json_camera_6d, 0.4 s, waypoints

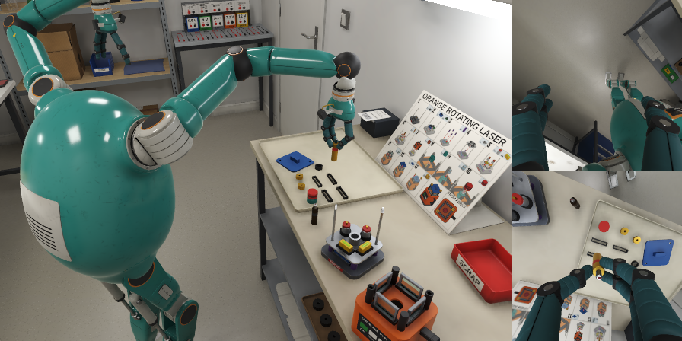R 240 -82 1115, 2 81 58, -59 -46 66, 8, tips 0 -13 146, 12 12 147, -12 12 146. L -497 -394 1314, 3 83 55, 82 29 -49, 126, tips 0 75 145, 12 -74 147, -12 -74 147. Base. Camera 772, -3 -83 -55
{"right": {"position": [0.240, -0.082, 1.115], "rotation": [-0.805, 0.356, -0.474, -0.592, -0.462, 0.660], "gripper": 0.008, "thumb": [0.000, -0.013, 0.146], "index": [0.012, 0.012, 0.147], "middle": [-0.012, 0.012, 0.146]}, "left": {"position": [-0.497, -0.394, 1.314], "rotation": [0.572, -0.469, 0.673, 0.820, 0.292, -0.492], "gripper": 0.126, "thumb": [0.000, 0.075, 0.145], "index": [0.012, -0.074, 0.147], "middle": [-0.012, -0.074, 0.147]}, "base": [0.000, 0.000, 0.000]}

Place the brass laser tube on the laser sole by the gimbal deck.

{"right": {"position": [0.249, -0.036, 0.976], "rotation": [-0.806, 0.347, -0.480, -0.592, -0.457, 0.664], "gripper": 0.000, "thumb": [0.000, -0.004, 0.142], "index": [0.012, 0.004, 0.144], "middle": [-0.012, 0.006, 0.144]}, "left": {"position": [-0.497, -0.394, 1.314], "rotation": [0.571, -0.469, 0.673, 0.820, 0.292, -0.492], "gripper": 0.126, "thumb": [0.000, 0.075, 0.145], "index": [0.012, -0.074, 0.147], "middle": [-0.012, -0.074, 0.147]}, "base": [0.000, 0.000, 0.000]}
